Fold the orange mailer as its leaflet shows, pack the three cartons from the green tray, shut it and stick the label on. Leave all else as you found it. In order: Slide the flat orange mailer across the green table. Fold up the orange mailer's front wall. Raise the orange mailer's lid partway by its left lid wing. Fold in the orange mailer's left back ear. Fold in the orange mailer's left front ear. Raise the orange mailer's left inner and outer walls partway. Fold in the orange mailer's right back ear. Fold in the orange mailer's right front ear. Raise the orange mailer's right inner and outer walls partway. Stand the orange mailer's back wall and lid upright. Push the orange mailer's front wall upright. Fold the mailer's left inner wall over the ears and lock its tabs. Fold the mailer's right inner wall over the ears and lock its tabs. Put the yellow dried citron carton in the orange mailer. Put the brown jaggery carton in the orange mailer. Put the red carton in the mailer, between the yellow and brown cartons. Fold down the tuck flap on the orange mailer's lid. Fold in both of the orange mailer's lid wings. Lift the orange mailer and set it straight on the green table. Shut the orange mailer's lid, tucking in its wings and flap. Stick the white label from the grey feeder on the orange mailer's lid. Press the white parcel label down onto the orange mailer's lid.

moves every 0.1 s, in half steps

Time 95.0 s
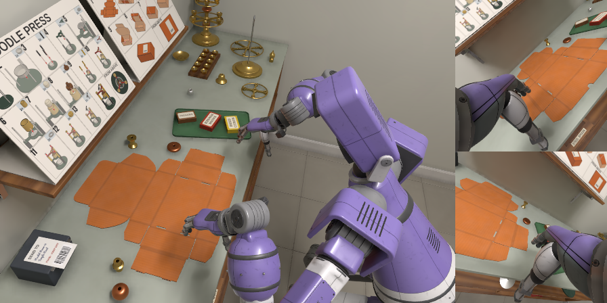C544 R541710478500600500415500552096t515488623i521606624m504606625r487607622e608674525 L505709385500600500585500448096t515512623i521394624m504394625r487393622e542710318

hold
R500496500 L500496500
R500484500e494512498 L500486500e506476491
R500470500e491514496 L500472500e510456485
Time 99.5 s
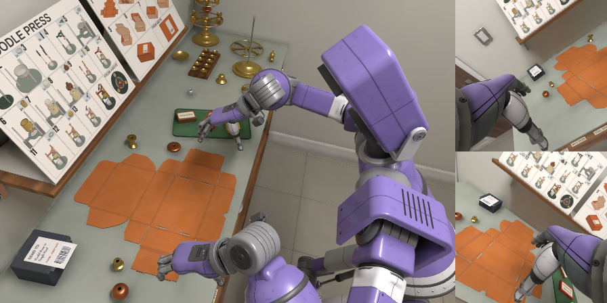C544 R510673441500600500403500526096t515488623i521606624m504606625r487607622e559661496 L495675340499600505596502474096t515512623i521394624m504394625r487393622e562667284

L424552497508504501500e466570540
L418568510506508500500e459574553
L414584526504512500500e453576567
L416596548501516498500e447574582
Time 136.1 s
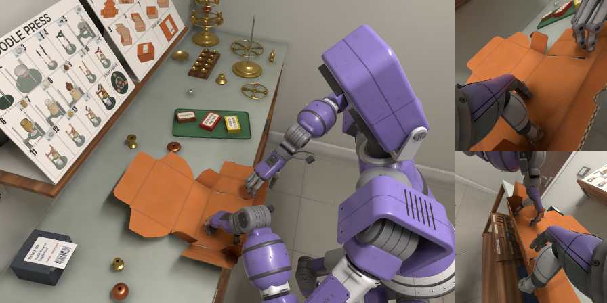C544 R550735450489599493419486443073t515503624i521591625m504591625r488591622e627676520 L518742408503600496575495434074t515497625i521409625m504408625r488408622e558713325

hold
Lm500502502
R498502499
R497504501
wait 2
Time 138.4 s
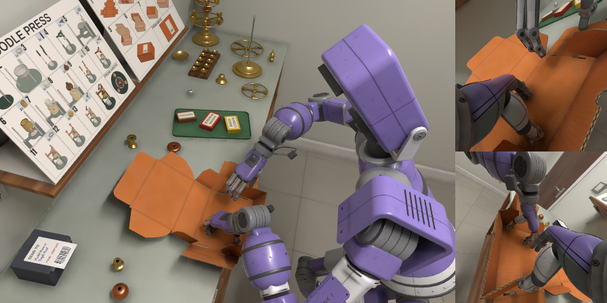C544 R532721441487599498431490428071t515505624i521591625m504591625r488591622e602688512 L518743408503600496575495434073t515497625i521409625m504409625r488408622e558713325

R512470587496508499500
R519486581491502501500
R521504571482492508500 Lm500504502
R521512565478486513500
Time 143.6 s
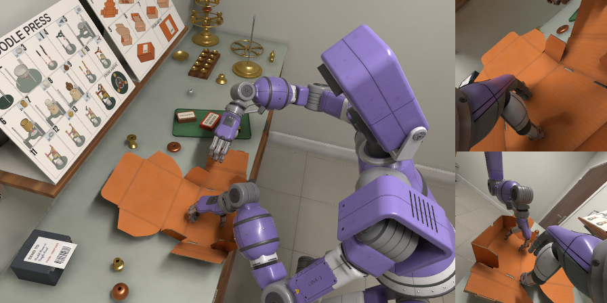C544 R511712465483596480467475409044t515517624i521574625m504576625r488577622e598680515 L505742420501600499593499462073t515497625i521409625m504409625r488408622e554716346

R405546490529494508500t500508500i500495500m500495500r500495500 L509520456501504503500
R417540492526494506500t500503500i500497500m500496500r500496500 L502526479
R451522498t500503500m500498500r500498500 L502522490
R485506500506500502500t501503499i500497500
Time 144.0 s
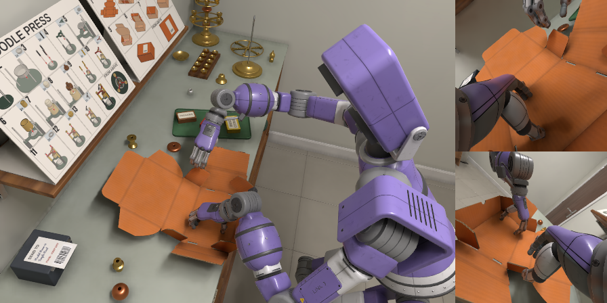C544 R497718465480598493471488405033t515523624i521570625m504571625r488571622e581682507 L506743417500600501592501461073t516497624i521409625m505409625r488408622e556717340

Rt500501500i501500500 L502522494498500499500
L502522494
Ri500501500 Lt498500500
R496512499500498500500
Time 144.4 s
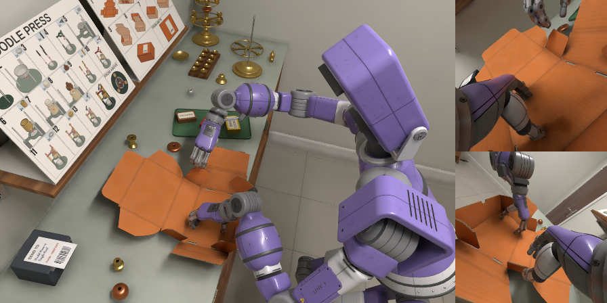C544 R497718465480598494471488405032t515523624i521570625m504570625r488571622e582682507 L506743417500600501592501461073t516497624i521409625m504409625r488408622e556717340

R494542498500494500500t500501500 Lt497500500
R493564495500494500500t500502500r500499500 Lm499501501
R491560494500496500500t501506499i500498500m500499500 L502522494
R491544494t500503500i500497500m500497500r500497500
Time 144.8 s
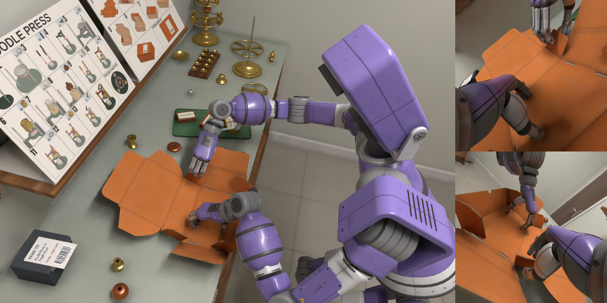C544 R496730464480598493475488404028t515527624i521569625m504570625r488570622e580687503 L506743417500600501592501461073t516497624i521409625m504409625r488408622e556717340

R492520493503500499500t500504500i500496500m500495500r500495500 Lt496501500m499501502
R496506494505500498500t500503500i500496500m500495500r500495500
R497500492507498499500t500504500i500496500m500495500r500495500
R497498492507498499500t500504500i500496500m500495500r500495500
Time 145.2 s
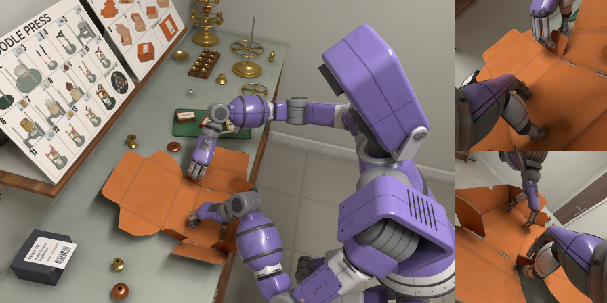C544 R495732462481598497475492403018t515531624i521564625m504563625r488563622e579687502 L506743417499600501592501461073t516497625i521409625m504409626r488408622e556717340

R497498492507500499500i500496500m500495500r500495500 Lm499501501
R499500493505500498500t500504500i500496500m500495500r500495500 Lt495501499
R498500495505498498500t500504500i500495500m500495500r500495500
R498500495507498499500t500504500i500495500m500495500r500495500e493490501
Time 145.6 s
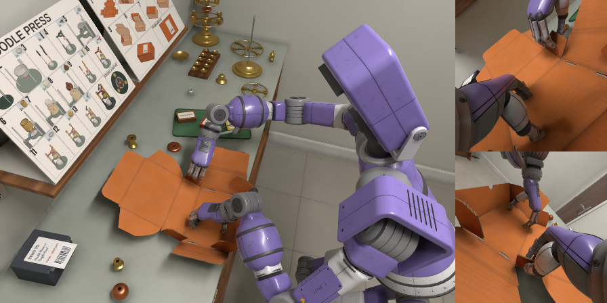C544 R495731461483598501476497403008t516535624i521558625m504557625r488557622e577686501 L506743417499600501592502461073t516497624i521409625m504409625r488408622e556717339

R497500492507500499500t500504500i500495500m500495500r500495500
R500500494506500500500t499504500i500495500m500495500r500495500
R511502494505498509500t499501500i500495500m500496500
R524504495503496514500t500504499i500499499m500499499r500498499 Lt495500500
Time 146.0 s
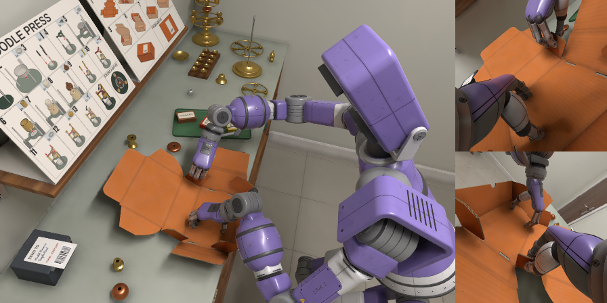C544 R497731460478597505477500403001t514536625i521552626m504552626r487552622e578685503 L506743417499600501592502461073t516497624i521409625m504409625r488408622e557717339

R529506492504498517500t502510496i500497498m500499498r500498499
R526508493504500517500t503516494i500495497m500498498r500498499
R526512493502500516500m500497499 Lt494500500
R528514494502500516500i499494498m501496499
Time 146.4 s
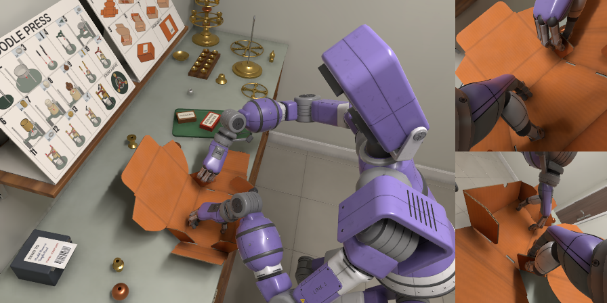C544 R502733458465593508478500403000t514539624i521552624m504553625r487553622e587687507 L506743417499600501592502461073t516497624i521409625m504409625r488408622e557717339

R526516495503500514500t503513496
R524520495505500515500r501497499 Lt494500500m499501500
R523524496505500515500m500496498
R523528496503500514500
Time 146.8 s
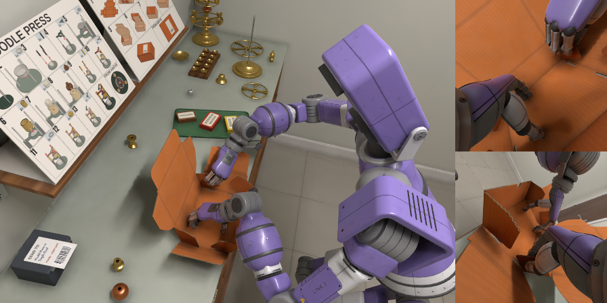C544 R507736457454588511478500402000t514539624i520552625m504552625r488553622e596689510 L506743417500600501592501461073t515497624i521409625m504409625r488408622e556717340

R520530497503500514500
R516526498503500514500t505513495 L500510494
R509518499 L503472493
L509432495497502501500t499500500m499502501
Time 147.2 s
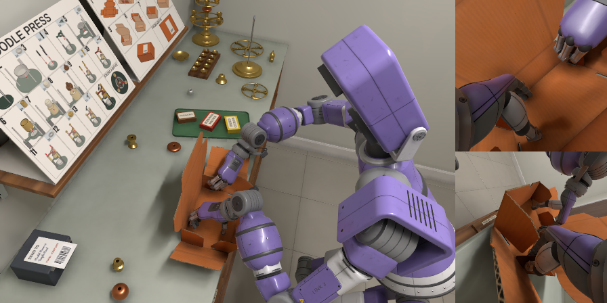C544 R510739456446583512478500402000t514539624i520552625m504552625r488552622e602691511 L507739416500600500592500461073t510497624i521409625m503410625r488408622e556717340

L516410504499508504500t504500500m501500500
L526422506496514505500t505497500i500504500m501504500r500504500e468482511
L537454511494522510500t504496500i500505500m501505500r500505500
L545484512492528514500t502495500i500505500m500505500r500505500
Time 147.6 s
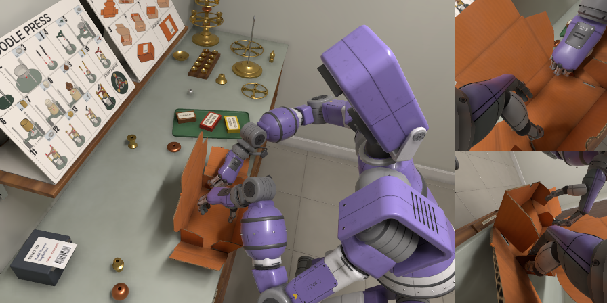C544 R510739456446583512479500402000t514539624i520552625m504552625r488552622e602691511 L513725417493600497586505449065t515494624i521413625m504414626r488412622e550714341

L550498514492532514500t501495500i500505500m500504500r500505500
L549504513492532514500t500496500i500503500m500501500
Rt506513495i500494497m500497499 L549504513492530514500t500499500i500501500m500501500r500501500
L549504513490532513500t500499500
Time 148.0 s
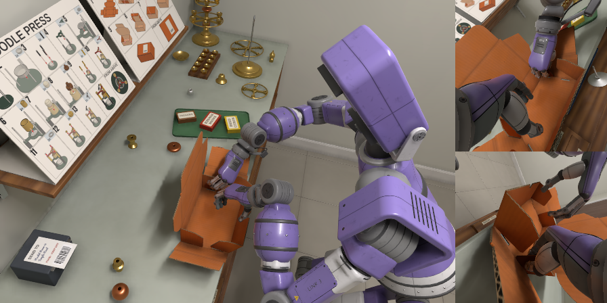C544 R510739457446583512478500402000t515539624i521552624m504552625r488552622e602691511 L524725420481598494570510430059t515490624i521417625m504416625r488416622e552714339

L549504513490532513500r500501500
L549504513492532514500r500501500
L549504513492532514500
L549504511492532514500
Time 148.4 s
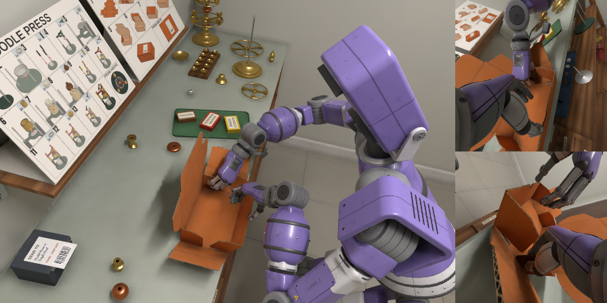C544 R510739457446583512478500402000t515539624i521552624m504552625r488552622e602691511 L534726423468594494549511414058t515490624i521417625m504417626r488417622e552714337

L549504511492530514500e495496496
L547504512493530512500
L547504512493532512500
L548508511492532514500
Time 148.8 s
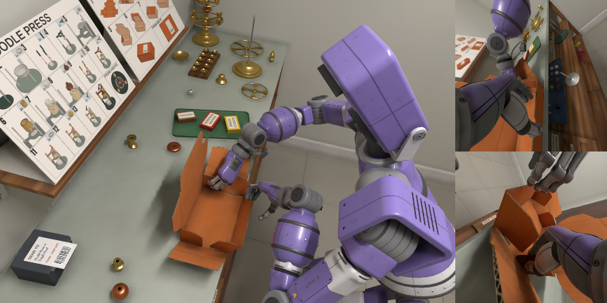C544 R510739457446583512478500402000t515539624i521552624m504552625r488552622e602691511 L544727425456590498526510404058t515490624i521417625m504417626r488417622e552713337

L549514513492532514500
L540528514493526512500
L526554517495516507500
L505566515497508501500
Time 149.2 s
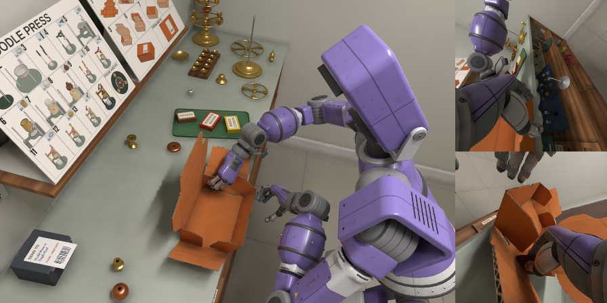C544 R510739457446583512478500402000t515539623i521552624m504552625r488552622e602691511 L551735429450586501510507401058t515490624i521417625m504417626r488417622e554715336

L485540511
L473514508500500500500e484490498
Rt506512496 L467502508
L467502508
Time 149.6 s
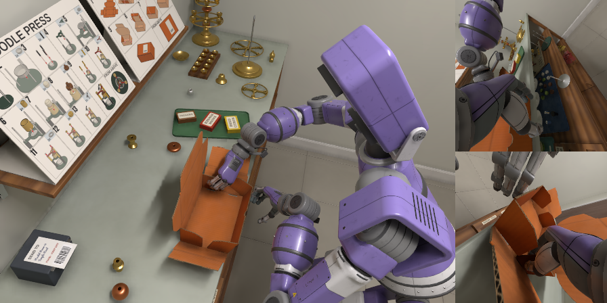C544 R510739457446583512478500402000t515539624i521552624m504552625r488552622e602691511 L545739431449586501509507401058t515490624i521417625m504417626r488417622e552713336

L467502506
R499508502501500503500 L472502506
R501510503503502514500 L481500503r499499500
R504512501507502526500
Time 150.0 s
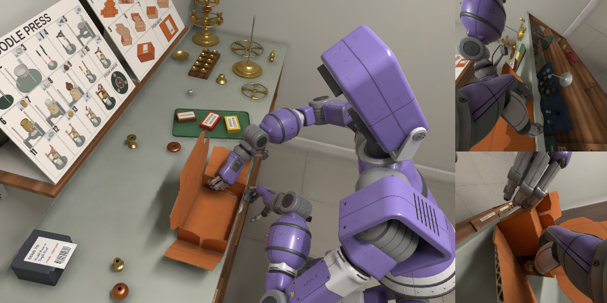C544 R509739457440579514478500402000t516539624i521552624m504552625r488552622e604691511 L541739432450586501509507401058t515490624i521417625m504417626r488418621e550712335

R506512500507500531500 Lr499497500
R504512500507500531500
R504512500507500531500
R504512500506500528500 Lr499497500
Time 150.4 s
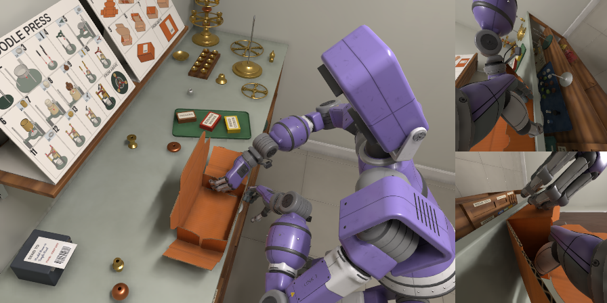C544 R510739457423561517478500402000t516539624i521552624m504552625r488552622e612695510 L541739432450586501509507401058t515490624i521417625m504417626r488418621e549712335

R502510501504500517500 Lr499496500
hold
hold
hold
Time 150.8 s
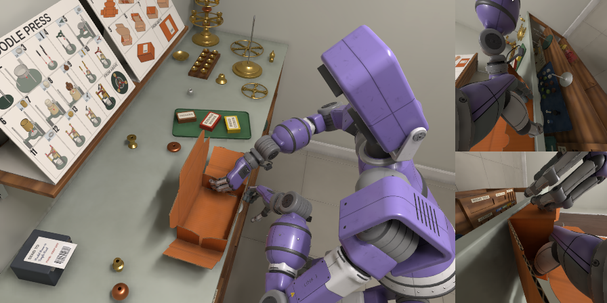C544 R510739456421558517478500402000t517539624i521552624m504552625r488551622e614696509 L541739432450586501509507401058t515490624i521417625m504417626r488417621e550712335

R499514504t503511496i499495498m500498499r500498499 Lr499497501
R496514505t502509497i500496498m500499499
R494516504t502507498i500497499
R493516506r500499499 L500498496501500498500r499497500
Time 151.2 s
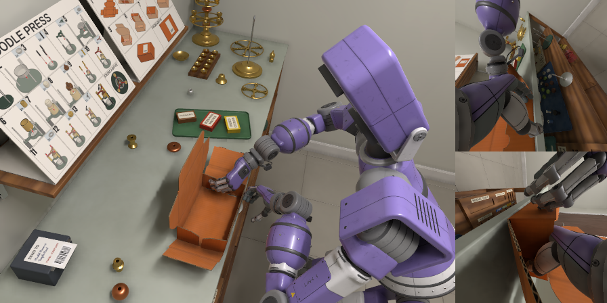C544 R509739456421559517478500402000t517539624i521553624m504552625r488551621e613696509 L541739431450586502509507401058t515490624i521417625m504417626r487415622e550712335

R493516508t501505499m500499500 L502482464505502493500
L501468429512504487500
L483466413516506483500i500501500r501502500
Rt501505499r501500500 L465468410518506477500e499400364
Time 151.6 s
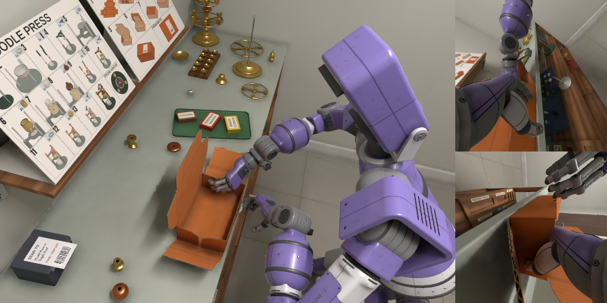C544 R509739456421558517478500402000t517538624i521553624m504552625r487551621e613696509 L539732416459591511507515401058t515490624i521417625m504417626r487415622e550703317

Ri500497499 L459466410521506476500r501502500e508378367
Rt500504499 L460464406521506476500e524366376
Rr499500500 L471462413520506478500
L480460421516506481500
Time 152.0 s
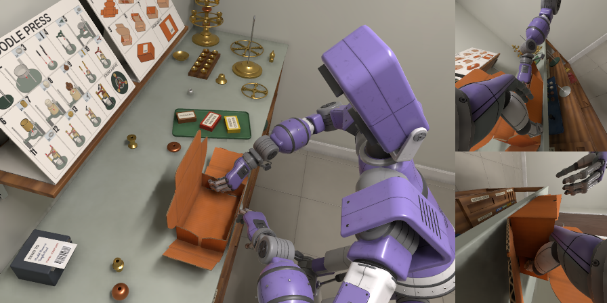C544 R509739456421559517478500402000t516538624i521553625m504552625r488552621e613696509 L533724397476593527506529404058t515490624i521417625m504417626r488416622e554676291

L484466433513506484500
R498516506 L482476448512502486500
L483484461509500489500
L486488466506502490500
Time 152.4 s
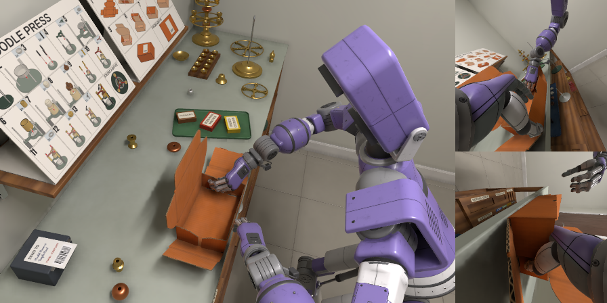C544 R509739456421559517478500402000t516538624i521553625m504552625r487552621e613696509 L530719387485593534507536407058t515490624i521417625m504417626r488416622e562659283

L486488466508504490500
L483488463508502490500
L471486454508502490500
L460486445508504490500
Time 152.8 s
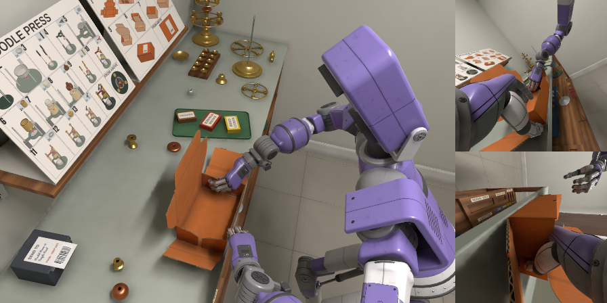C544 R509739456421559517478500402000t516538624i521553625m504552625r487552621e613696509 L525716377492591540508541409058t515490624i521417625m504417626r488416622e567654280

L447486440510504491500
L432492438507502494500
L420500437
L416506440501500498500
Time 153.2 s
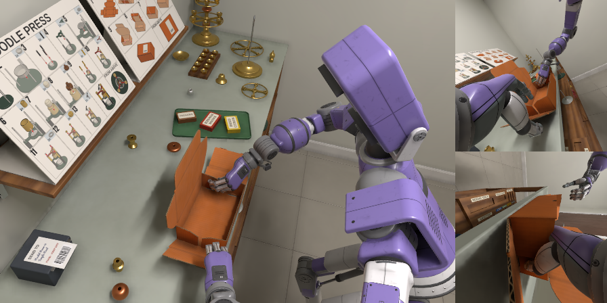C544 R509739456421559517478500402000t516538624i521553625m504552625r487552621e613696509 L510714363496590544508544411058t515490624i521417625m504417626r488416622e566654280

L410510455
L403520483e442538531
Rt499504498 L421522503
L458512507
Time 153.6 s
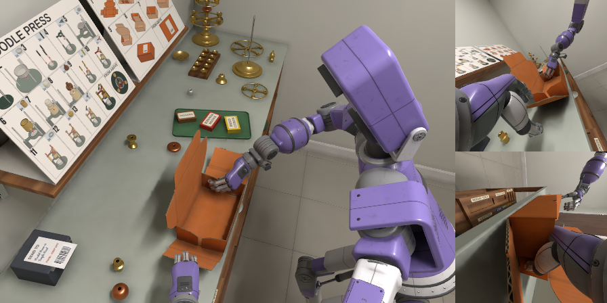C544 R509739456421559517478500402000t515538624i521553625m504552625r487552621e613696509 L493718360497589545508545411058t515490624i521417625m504417626r488416622e555661286

Rt500504499
hold
hold
L481528499500504500500
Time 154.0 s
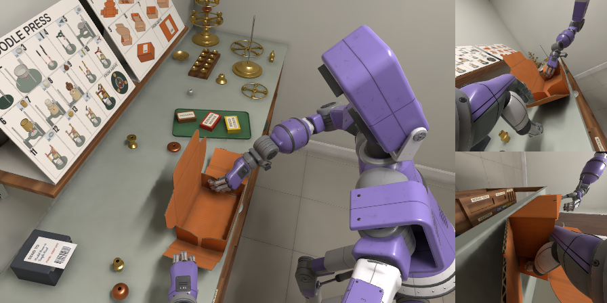C544 R509739457421559517478500402000t515538624i521553625m504553625r487552621e613696509 L492718359496590544508544411058t515490624i521417625m504417626r488416622e555662287

L465552497500508500500
L458564498498508499500
L461556499497508501500e466552542
L481532516e482542529
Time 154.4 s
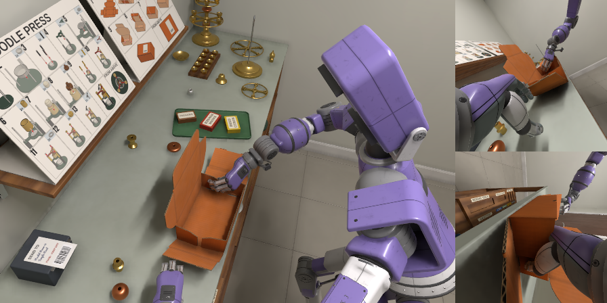C544 R509739457421559517478500402000t515538624i521553625m504552625r487552621e613696509 L484731359499590544502544410058t515490624i521417625m504417626r488416622e547671295

L501504535500504500500e493516512
L509474551502512501500
L512458565504520500500
L512454572504522500500
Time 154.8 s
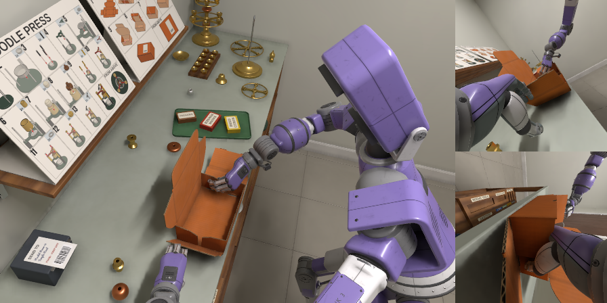C544 R509739457421559517478500402000t515538624i521553625m504552625r487552621e613696509 L487725371504589546493546411057t515490624i521417625m504417625r488416622e544673298

L511462574504522500500
L507480546504514500500
hold
L500500500
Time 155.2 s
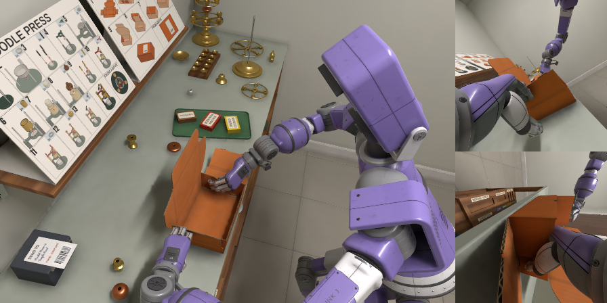C544 R509739457421559517478500402000t515538624i521553625m504552625r487552621e613696509 L488721379508588547485548413057t515490624i521417625m504417625r488416622e540674303

hold
L500500506500502500500
Rt502504499 L504498532503510499500
L511496565503516497500e470508537
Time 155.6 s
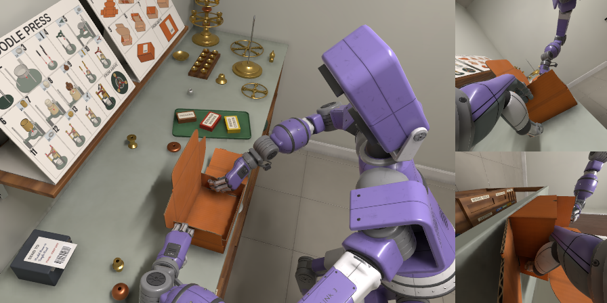C544 R509739456421559517478500402000t515538624i521553625m504552625r487552621e613696509 L489720384510587548482549415057t515490624i521417625m504417625r488416622e538675304

L514498577503516499500e471506540
L517500576500512500500e477508536
L517512570495506502500m500500499e484508530
L517526565491502505500t500501500i500498500m500498499r500499500e485508526
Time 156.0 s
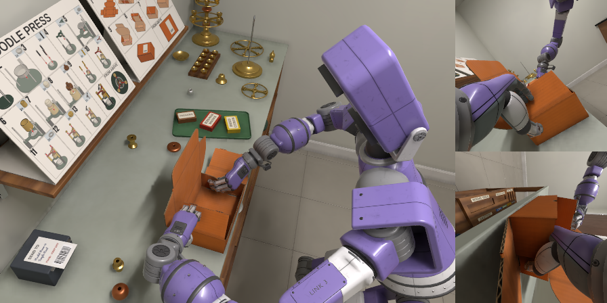C544 R509739457421559517478500402000t515538624i521553625m504552625r487552621e613696509 L493722399513588546475547416055t515490624i521421625m504418625r488416622e533677312

L517540554491496511500i500495500
L514548540491492518500t500498500i500496500m500501500r500502500
L509538521488494519500t500498500
L503524508485496516500i500500501m500502501
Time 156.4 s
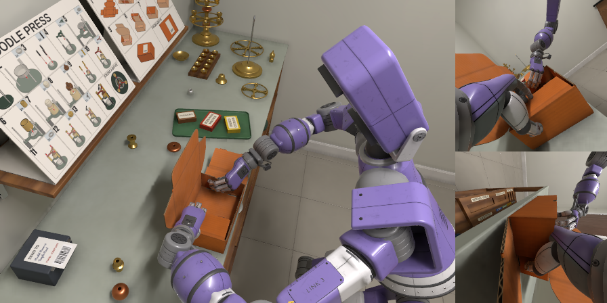C544 R509739457421559517478500402000t515538624i521553625m504552625r487552621e613696509 L495730406501592539473537411056t515488624i521417625m504417625r488417622e532678314

L501516503482496512500i500501501
L501514503482498512500t500498500i500502500m500502501r500502500
L499514502487498512500t500497500i500501500m500501500r500505500
L500514500492498510500t500493500i500503500m500501500
